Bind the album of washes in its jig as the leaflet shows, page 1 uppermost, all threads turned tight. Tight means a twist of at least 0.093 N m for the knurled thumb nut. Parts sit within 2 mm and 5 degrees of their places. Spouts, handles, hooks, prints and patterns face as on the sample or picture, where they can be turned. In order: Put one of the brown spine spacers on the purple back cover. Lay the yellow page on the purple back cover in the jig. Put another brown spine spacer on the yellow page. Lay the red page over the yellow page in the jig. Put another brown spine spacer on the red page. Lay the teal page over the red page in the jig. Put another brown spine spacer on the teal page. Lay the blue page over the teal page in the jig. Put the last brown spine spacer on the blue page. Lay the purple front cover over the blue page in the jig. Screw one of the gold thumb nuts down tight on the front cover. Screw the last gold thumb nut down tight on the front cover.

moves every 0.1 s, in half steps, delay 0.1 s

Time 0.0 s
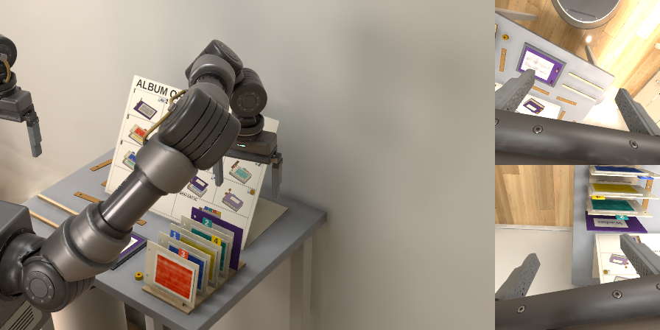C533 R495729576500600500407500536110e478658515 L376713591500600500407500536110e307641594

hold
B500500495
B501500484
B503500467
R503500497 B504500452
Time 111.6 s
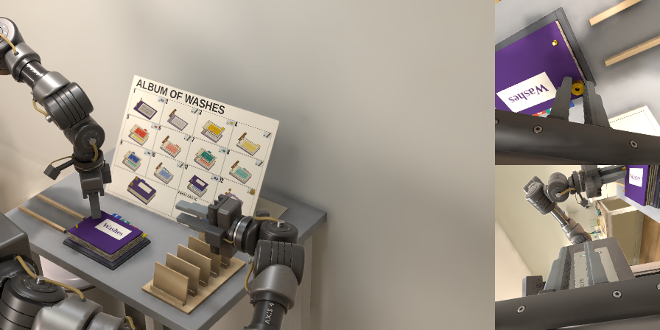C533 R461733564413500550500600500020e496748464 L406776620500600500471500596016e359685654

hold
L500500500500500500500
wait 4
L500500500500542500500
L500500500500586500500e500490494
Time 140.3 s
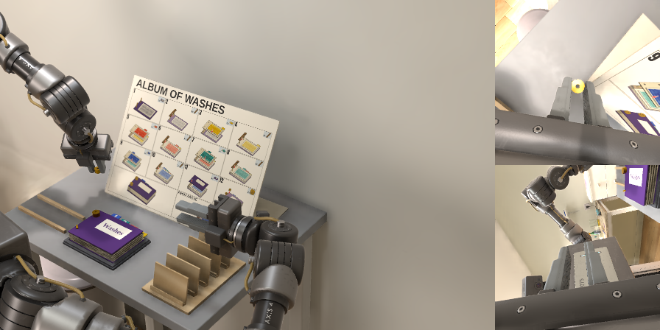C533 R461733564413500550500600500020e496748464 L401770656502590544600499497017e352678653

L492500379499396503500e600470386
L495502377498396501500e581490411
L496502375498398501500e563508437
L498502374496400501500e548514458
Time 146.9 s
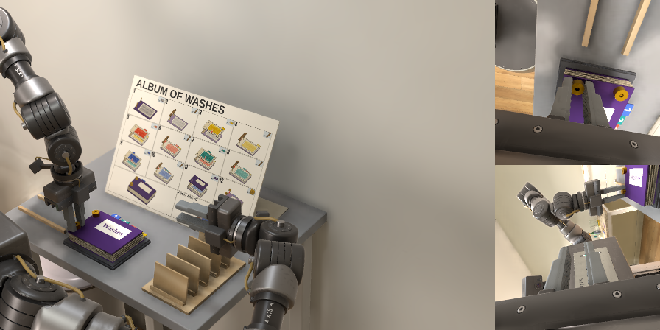C533 R461733564413500550500600500020e496748464 L397776608500600500569500573016e360675647

L500500500500624500500e499498498
L500500500500626500500
L500500500500626500500
L500500500500626500500e502498499
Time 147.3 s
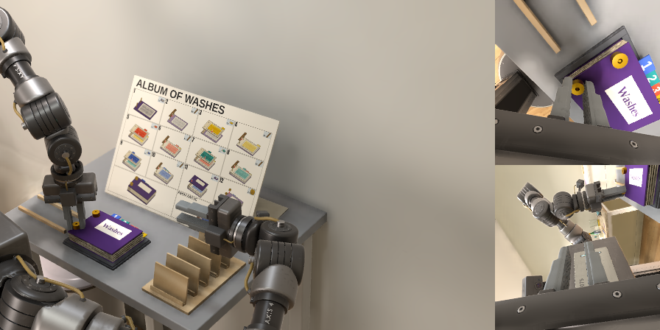C533 R461733564413500550500600500020e496748464 L397776608500600500600500496016e360675647

L500500500500626500500
L500500500500626500500
L500500500500626500500e499500498
L500500500500626500500
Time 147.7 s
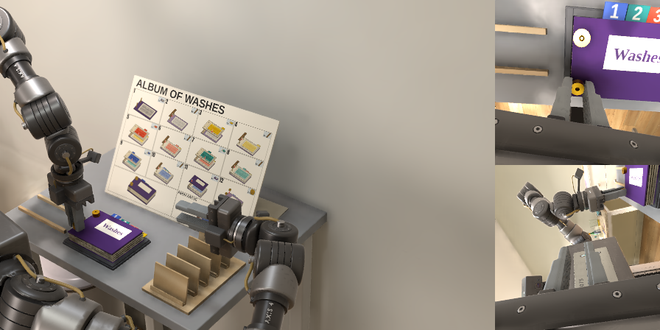C533 R461733564413500550500600500020e496748464 L397776608500600500562500421016e360676648

L500500500500626500500e501498497
L500502500500628500500
L500502500500626500500e501498497
L500502500500628500500
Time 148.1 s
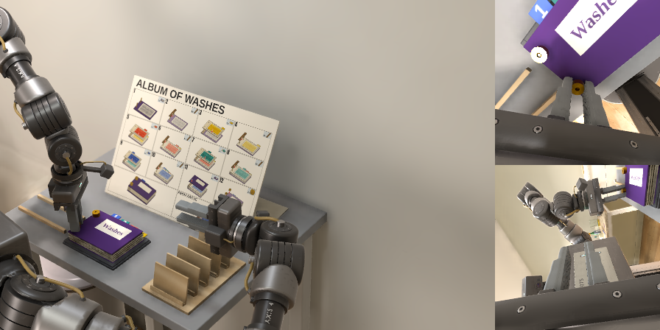C533 R461733564413500550500600500020e496748464 L397776608500600500480500402016e360675647

L500502500500626500500
L500502500500626500500e500500500
L500502500500626500500
L500502500500626500500
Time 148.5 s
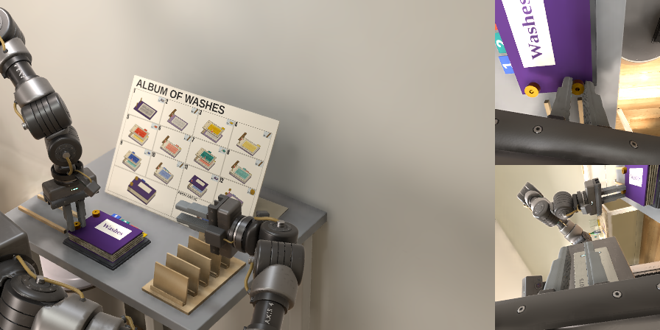C533 R461733564413500550500600500020e496748464 L397776608500600500412500452016e360675647

L500502500500628500500e500498500
L500502500500626500500
L500502500500626500500
L500502500500620500510e501500502
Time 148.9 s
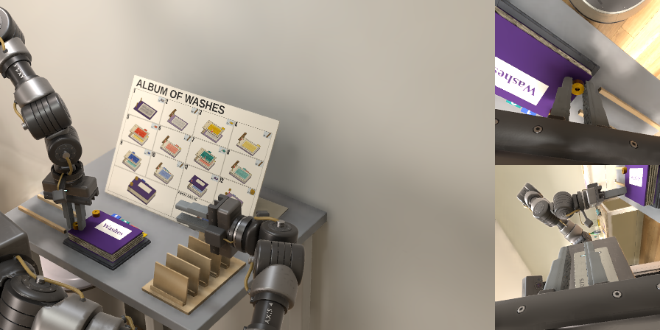C533 R461733564413500550500600500020e496748464 L397776608500600500407500536016e360675647

L500502500500586500509
hold
L500502500500476500500
L500500500500422500500
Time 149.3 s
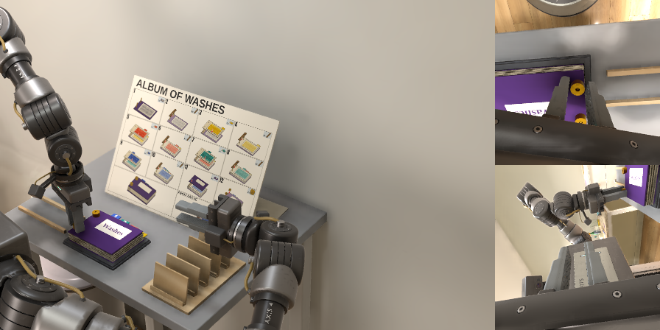C533 R461733564413500550500600500020e496748464 L397776608500600500443500582025e360675647

L500498500500388500500e498498501
L500498500500374500500
L500500500500372500500e499496498
L500500500500370500500
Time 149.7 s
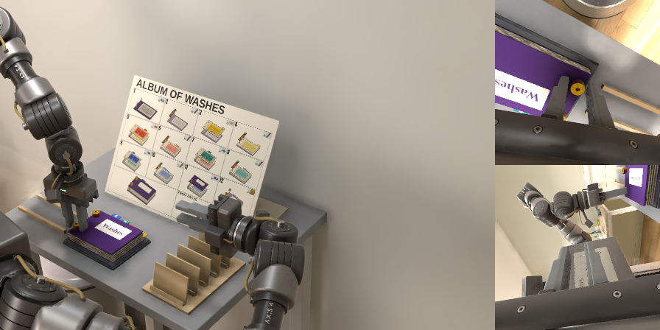C533 R461733564413500550500600500020e496748464 L397776608500600500405500530025e360675647

L500500500500370500500
L500500500500370500500e498500501
L498500501500370500500
L500498500500370500500
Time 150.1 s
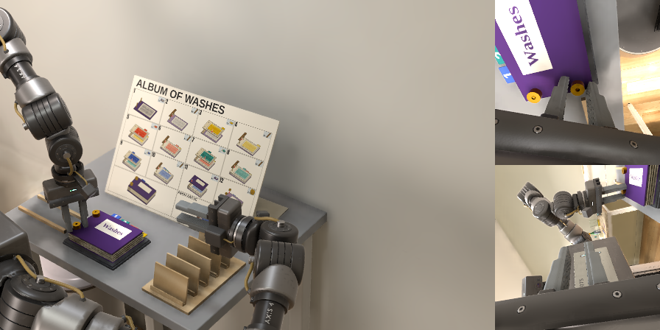C533 R461733564413500550500600500020e496748464 L397777608500600500416500445025e360676647

L499498498500370500500e499498498
L500500500500370500500
L498500501500370500500
L500500500500370500500e502498499
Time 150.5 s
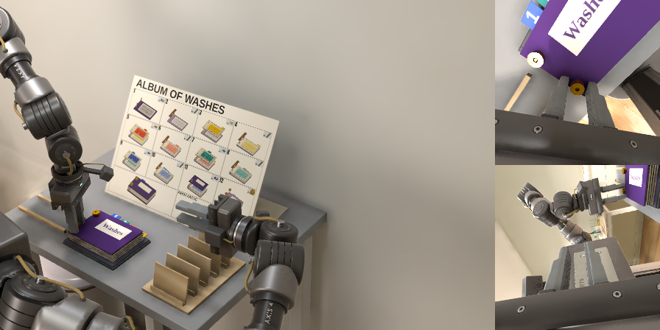C533 R461733564413500550500600500020e496748464 L397776608500600500491500400025e360675647

L500500500500370500500
L500500500500370500500
L500500500500370500500e499500498
L500500500500370500500
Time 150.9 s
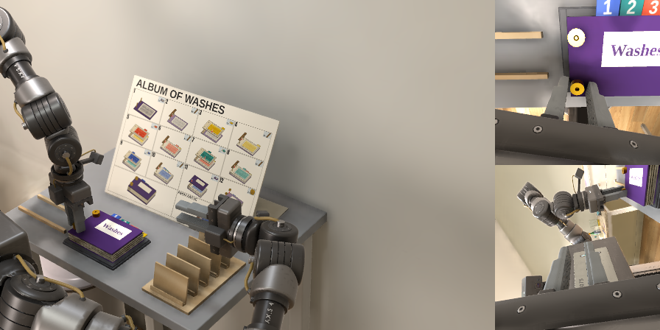C533 R461733564413500550500600500020e496748464 L397776608500600500571500430025e360676648

L500498500500370500500
L499498498500372500500e501498497
L500500500500372500500
L500500500500370500500
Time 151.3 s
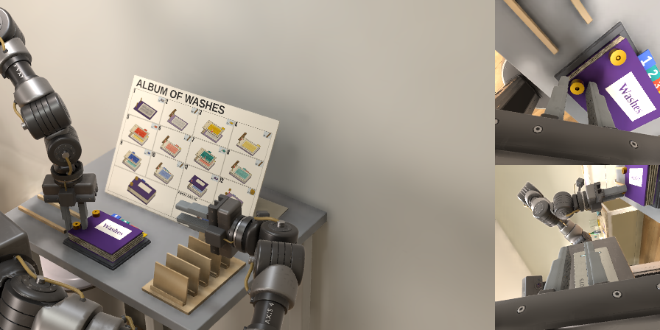C533 R461733564413500550500600500020e496748464 L397776608501600500599500511025e360676647

L500500500498368501500e500500500
L498500501498368501500
L498500501500370500500
L500500500500378500475e499498498
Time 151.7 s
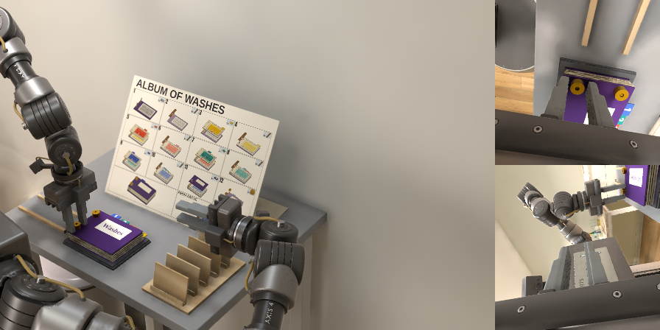C533 R461733564413500550500600500020e496748464 L397776608500600500553500585025e360675647

L500498500500412500500
L500498500500454500500
L500500500500484500500
L500500500
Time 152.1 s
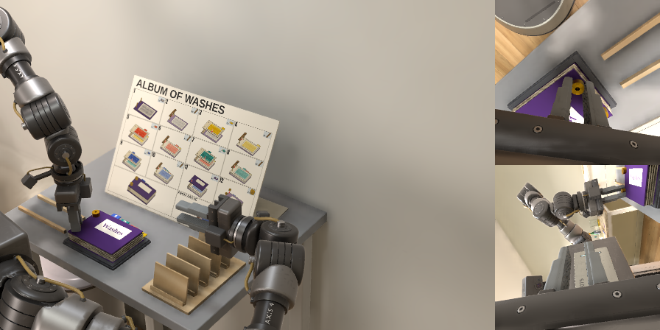C533 R461733564413500550500600500020e496748464 L397776608500600500494500600016e360675647

hold
hold
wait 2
L500500500500542500500
L500500500500584500500
